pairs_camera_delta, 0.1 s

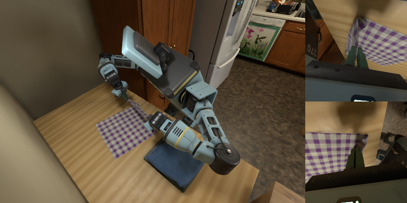R -188 -23 1083, 30 61 73, 52 -75 42, 2. L -11 129 914, -18 18 97, -77 58 -25, 7. Base. Camera 1644, -2 -72 -69

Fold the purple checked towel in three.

R: position x=-13 y=+20 z=+7 rotation rx=+0.0 ry=+0.7 rz=+0.7 grip=+1 | L: position x=-12 y=+19 z=+6 rotation rx=+0.1 ry=+0.0 rz=-0.2 grip=-3 | base forward=+0 left=+0 turn_left=+0.0
